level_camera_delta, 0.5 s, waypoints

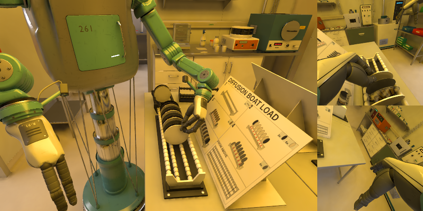R -198 305 226, 0 100 0, 64 0 -77, 96, tips 15 -12 123, 21 106 124, 4 106 125. L 98 399 525, -57 82 -8, -20 -4 98, 0, tips 15 -38 124, 21 -49 125, 4 -52 124. Base. Camera 517, 0 50 87, 100 -1 0

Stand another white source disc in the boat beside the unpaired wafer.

R500500500 L501506500508506503500t503489496i500503498m500503498 B500500500
